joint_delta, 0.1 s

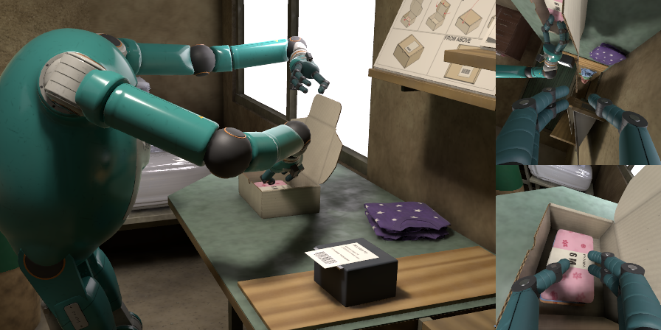R joints 70 38 -64 86 -77 47 -159, 484 65 81, -2 76 -65, 92 28 29, 26, tips 0 -21 146, 12 22 147, -12 22 147. L joints 77 55 -41 42 -43 91 26, 607 237 287, 5 -93 -38, 94 16 -29, 28, tips 0 23 145, 12 -22 147, -12 -22 147. Torso joints 474. Base. Camera 216 -1517 571, 11 96 -27, 99 -12 0

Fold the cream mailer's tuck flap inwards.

R500500499501499500501497t500500500i500498500m500499500 L499501500502499499499501t500500500i500500500m500500500 B500500500
